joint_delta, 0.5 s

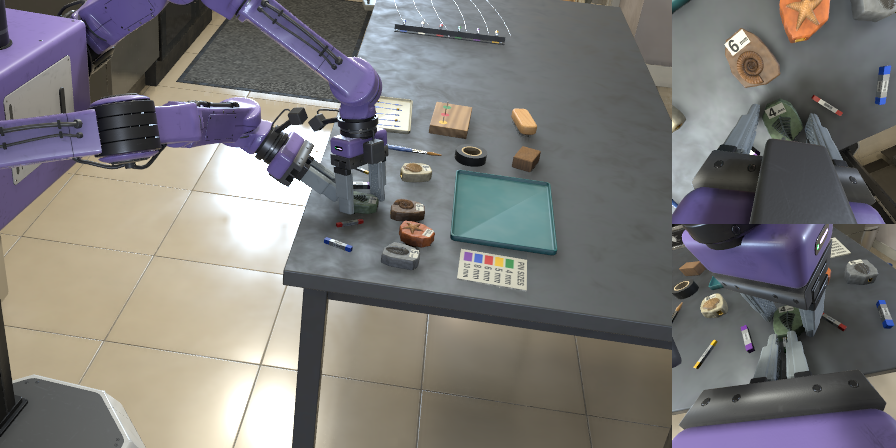R joints 100 -21 66 68 21 86 80, 575 202 872, 87 3 -49, 4 -100 0, 13. L joints 134 -11 -7 78 41 -57 -30, 626 192 867, 17 -12 -98, -54 -84 0, 67. Torso joints 633. Camera 847 -1164 1641, -16 84 -52, 97 24 8

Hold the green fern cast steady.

R579516532618513587508500 L518502501509500489504500
